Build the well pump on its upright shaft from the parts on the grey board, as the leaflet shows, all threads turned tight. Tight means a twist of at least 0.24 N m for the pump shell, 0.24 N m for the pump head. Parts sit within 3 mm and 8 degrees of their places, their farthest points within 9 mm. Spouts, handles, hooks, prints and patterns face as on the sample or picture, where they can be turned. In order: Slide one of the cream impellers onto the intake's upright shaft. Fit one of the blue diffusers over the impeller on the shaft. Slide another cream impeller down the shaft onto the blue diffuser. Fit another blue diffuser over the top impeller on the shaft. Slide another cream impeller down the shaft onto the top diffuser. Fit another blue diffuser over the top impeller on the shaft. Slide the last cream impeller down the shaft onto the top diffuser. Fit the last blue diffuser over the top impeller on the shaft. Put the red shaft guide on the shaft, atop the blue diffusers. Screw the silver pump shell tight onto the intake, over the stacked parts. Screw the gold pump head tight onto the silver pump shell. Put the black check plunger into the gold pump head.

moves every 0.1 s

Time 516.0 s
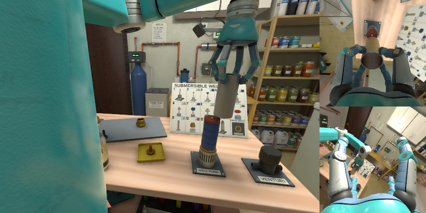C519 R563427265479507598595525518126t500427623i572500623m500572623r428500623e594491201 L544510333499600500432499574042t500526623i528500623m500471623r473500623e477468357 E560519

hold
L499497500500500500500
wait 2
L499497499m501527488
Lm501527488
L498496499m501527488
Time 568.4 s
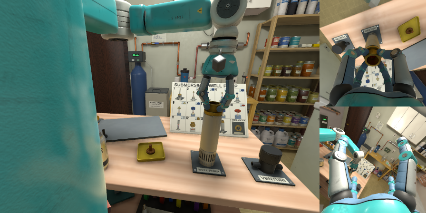C518 R560426272479507598595525518126t500427623i572500623m500572623r428500623e592490209 L535527340499600498406499465030t500521622i521500623m500478622r478500623e467473366 E560519

L499498500500550500500
L499498500500541500500
L499498500500528500500t500484492i476500487m499524488r525500487
L499498500500513500500t500487494i479500490m499520491r521500490
Li480500490m499519491
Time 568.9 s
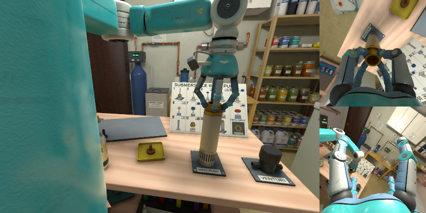C518 R560426272479507598595525518126t500427623i572500623m500572623r428500623e593490209 L535527340499600499404500528030t500521623i521500623m500478623r478500623e467474366 E560519

Lm499520491
Lm499520491
Lm499520491
Lm499520490
L498498500m499520490
Lm499520490
Lt500486493i478500488m499521489r522500489
Lt500484492i475500486m499524487r525500487
Lt500482491i473500484m499527485r527500485
Lt500486493i478500489m499522489r522500489
L498498500500499500500t500495498i492500497m500508497r508500497
L498498500500498500500t500501500i501500500m500499500r499500500
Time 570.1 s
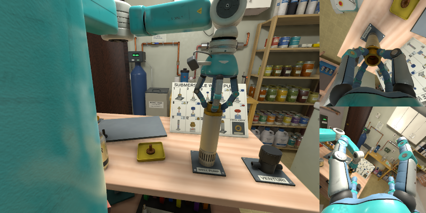C518 R560426272479507598595525518126t500427623i572500623m500572623r428500623e592490209 L535527340499600499404500527031t500522623i522500623m500477623r477500623e467473366 E560519

L498498500500496500500t500502500i502500500m500498500r498500500
L498498500500493500500t500503500i503500500m500497500r497500500
L499498500500484500500t500504500i503500500m500497500r497500500
L499499499501473500500t500503500
L499499499501460501500
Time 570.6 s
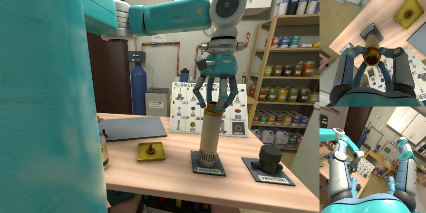C518 R560426272479507598595525518126t500427623i572500623m500572623r428500623e593490209 L534527341499600499400499494040t500526623i526500624m500473623r473500623e467473366 E560519

L500499499500451500500i502500500
L500498499500446500500t500501500
L499499500501445500500r499500500e500495500
L499499500501445500500
L499498499501445500500
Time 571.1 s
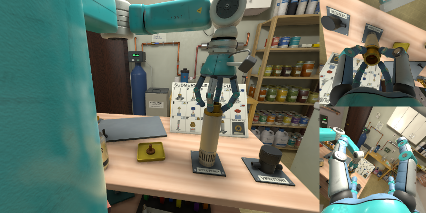C518 R560426272479507598595525518126t500427623i572500623m500572623r428500623e593490209 L534527341499600499454499411041t500527623i527500624m500473623r472500623e467472366 E560519

L500498499501446500500
L500498500501445500500
L499499500501445500500
L499499499500445500500
L499498499500445500500
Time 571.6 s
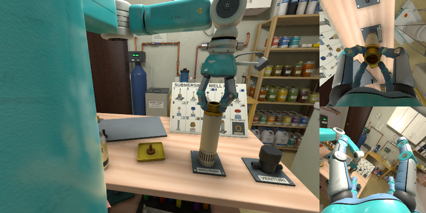C518 R560426272479507598595525518126t500427623i572500623m500572623r428500623e593490209 L535527340499600498553499415041t500527623i527500624m500473623r472500623e467473366 E560519

L499498500501445500500
L499499500501445500500
L499499500501445500500e500495500
L500499499501446500500
L500498499501446500500
